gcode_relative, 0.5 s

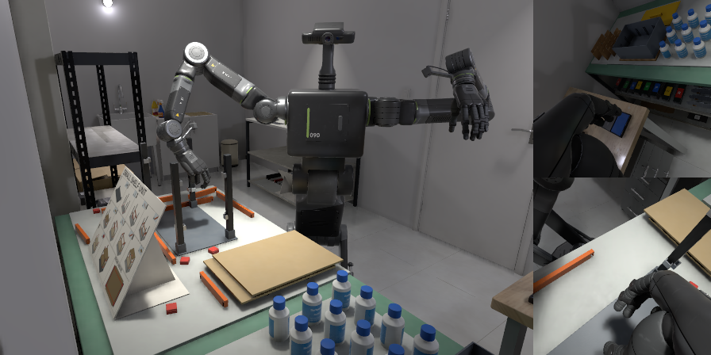R 120 -475 176, -42 -11 -90, 39 87 -29, 37, tips 15 21 124, 23 73 125, 6 73 126, -10 41 66, -21 39 60. L 296 370 407, 0 0 -100, -100 0 0, 96, tips 15 12 123, 21 -106 124, 4 -106 125, -13 -107 122, -28 -104 102. Base. Camera 1389 -108 598, -95 -8 -30, -8 100 0

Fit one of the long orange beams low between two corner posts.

T1 G91 G1 X55.3 Y-12.4 Z-12.2 A-2.0 B-19.3 C-19.7 S37.3
